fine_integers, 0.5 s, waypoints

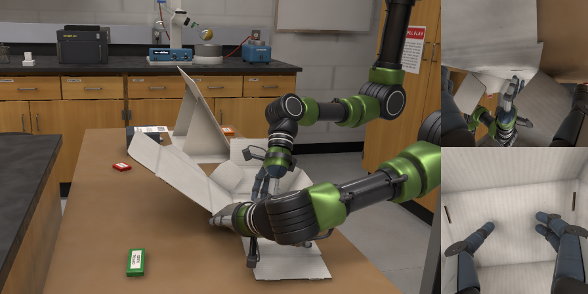R 469 -16 21, 24 -4 -97, -5 -100 3, 69, tips 0 -43 146, 12 43 146, -12 43 146. L 502 125 24, -27 -77 -59, 93 -35 4, 126, tips 0 103 127, 12 -102 129, -12 -101 129. Base. Camera 692 947 464, -12 -95 -29, -99 11 3
46871,-1568,2148,30834,-655,3786,6889,0,-4312,14587,1152,4272,14647,-1152,4302,14648,50239,12454,2365,19843,13444,-9815,12610,0,10295,12670,1151,-10155,12906,-1152,-10144,12913,0,0,0

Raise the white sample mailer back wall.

46865,-1638,1043,30779,-624,3782,7441,0,-4913,14587,1151,4306,14649,-1151,4178,14782,46187,11558,2992,18847,13087,-9594,12610,0,10324,12624,1152,-10255,12887,-1151,-10205,12859,2,7,1
